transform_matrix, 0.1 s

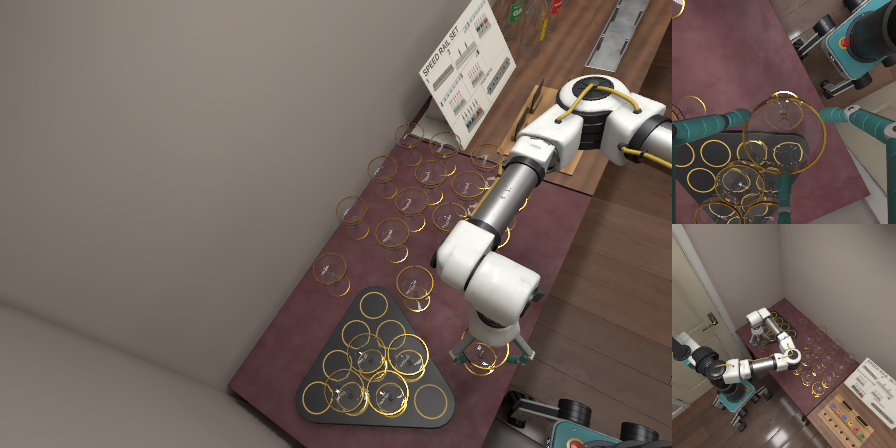R 395 -77 215, 0 0 -100, -35 94 0, 82, tips 0 -47 199, 42 24 199, -41 24 199. Base. Camera 412 174 1069, 37 -41 -83, -90 -40 -20
matrix: -0.937 -0.348 -0.003 0.395 -0.348 0.937 -0.003 -0.077 0.003 -0.002 -1.000 0.215; gripper: 0.082; thumb: 0.000 -0.047 0.199; index: 0.042 0.024 0.199; middle: -0.041 0.024 0.199
base: 0.000 0.000 0.000

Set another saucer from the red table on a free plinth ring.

matrix: -0.937 -0.349 0.002 0.427 -0.349 0.937 0.003 -0.023 -0.003 0.002 -1.000 0.191; gripper: 0.067; thumb: 0.000 -0.032 0.197; index: 0.020 0.010 0.195; middle: -0.019 0.013 0.195
